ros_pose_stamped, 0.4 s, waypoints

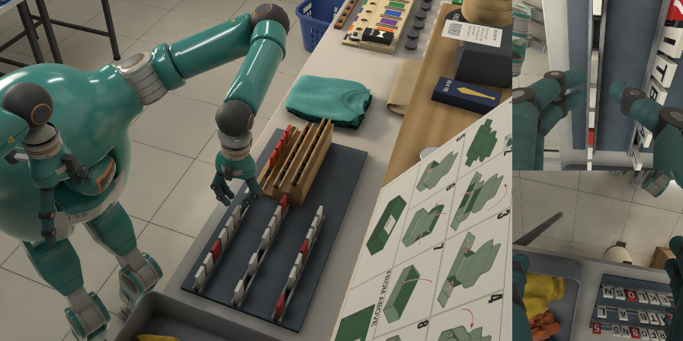R 304 -109 250, -1 0 -100, -59 81 1, 126, tips 0 -75 146, 12 74 147, -12 74 147. L 415 214 102, -1 0 -100, 93 37 -1, 21, tips 0 20 146, 12 -19 147, -12 -19 147. Camera 992 -318 963, -50 51 -70, 72 70 0
right_pose: {position: {x: 0.3040, y: -0.1089, z: 0.2501}, orientation: {x: 0.308, y: -0.951, z: -0.003, w: 0.003}}
right_gripper: {position: 0.1261}
right_thumb: {thumb_x: 0.0000, thumb_y: -0.0749, thumb_z: 0.1456}
right_index: {index_x: 0.0115, index_y: 0.0736, index_z: 0.1467}
right_middle: {middle_x: -0.0115, middle_y: 0.0736, middle_z: 0.1467}
left_pose: {position: {x: 0.4151, y: 0.2141, z: 0.1015}, orientation: {x: -0.559, y: -0.829, z: 0.004, w: 0.005}}
left_gripper: {position: 0.0211}
left_thumb: {thumb_x: 0.0000, thumb_y: 0.0195, thumb_z: 0.1456}
left_index: {index_x: 0.0115, index_y: -0.0187, index_z: 0.1469}
left_middle: {middle_x: -0.0115, middle_y: -0.0186, middle_z: 0.1470}

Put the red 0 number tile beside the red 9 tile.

right_pose: {position: {x: 0.3039, y: -0.1090, z: 0.2500}, orientation: {x: 0.308, y: -0.951, z: -0.004, w: 0.003}}
left_pose: {position: {x: 0.4500, y: 0.1129, z: 0.0847}, orientation: {x: -0.559, y: -0.829, z: -0.004, w: -0.002}}
left_gripper: {position: 0.0214}
left_thumb: {thumb_x: 0.0000, thumb_y: 0.0199, thumb_z: 0.1455}
left_index: {index_x: 0.0115, index_y: -0.0188, index_z: 0.1469}
left_middle: {middle_x: -0.0115, middle_y: -0.0187, middle_z: 0.1470}
